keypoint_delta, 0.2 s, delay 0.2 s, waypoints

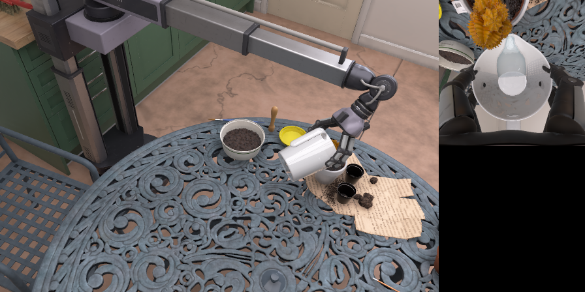R 328 878 775, -55 80 -22, 35 -1 -93, 107, tips 19 -63 147, 18 61 147, -18 60 148, -18 -60 148. Camera 1803, 1 75 66, 100 -2 0

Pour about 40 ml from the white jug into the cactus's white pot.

R502498499504499486493499514t499528503i501455498m501454497r501543498
